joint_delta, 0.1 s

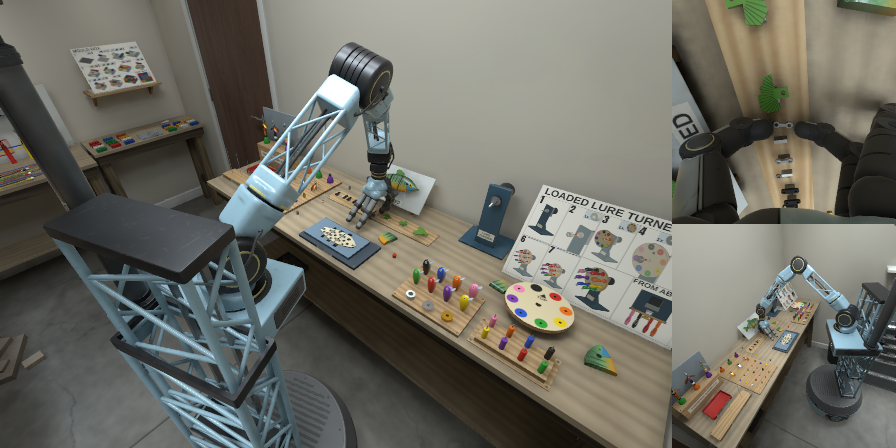R joints 31 48 27 98 -31 41 -137, 737 -143 10, 0 0 -100, -85 53 0, 25, tips 0 -25 158, 30 122 159, 0 23 160, -30 124 157. Torso joints 525. Base. Camera -332 -458 773, 73 35 -59, 40 -92 -4

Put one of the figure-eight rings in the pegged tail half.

R499501499500499499501492t500505500i500503497m500495500r500499501
